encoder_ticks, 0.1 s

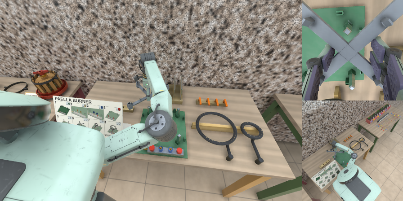R joints 78 113 -79 96 -66 97 -66, 671 -209 196, 1 0 -100, 100 -3 1, 58. Torso joints 612. Base. Camera 62 -330 785, 68 13 -72, 15 -99 -3
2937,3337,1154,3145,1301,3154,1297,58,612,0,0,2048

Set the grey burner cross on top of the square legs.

3023,3316,1170,3191,1292,3159,1247,49,612,0,0,2048
